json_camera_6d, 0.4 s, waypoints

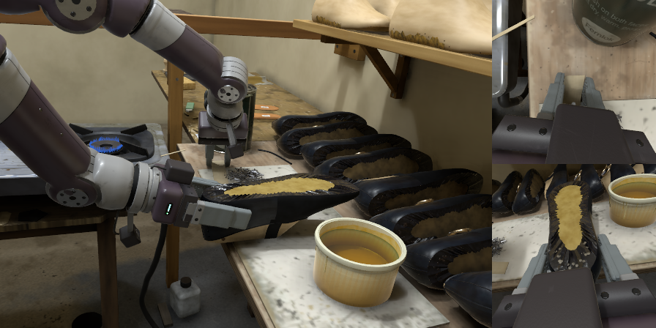R -20 62 637, 89 21 41, 31 39 -87, 68. L -60 -12 920, -14 60 79, 99 2 16, 29. Camera 878, 8 -92 -38
{"right": {"position": [-0.020, 0.062, 0.637], "rotation": [0.340, -0.898, -0.277, 0.311, 0.386, -0.869], "gripper": 0.068}, "left": {"position": [-0.060, -0.012, 0.920], "rotation": [-0.077, -0.797, 0.599, 0.987, 0.023, 0.158], "gripper": 0.029}}

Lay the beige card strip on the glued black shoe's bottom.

{"right": {"position": [-0.019, 0.062, 0.637], "rotation": [0.338, -0.900, -0.275, 0.311, 0.382, -0.870], "gripper": 0.064}, "left": {"position": [-0.065, -0.014, 0.919], "rotation": [-0.067, -0.792, 0.606, 0.989, 0.028, 0.145], "gripper": 0.024}}
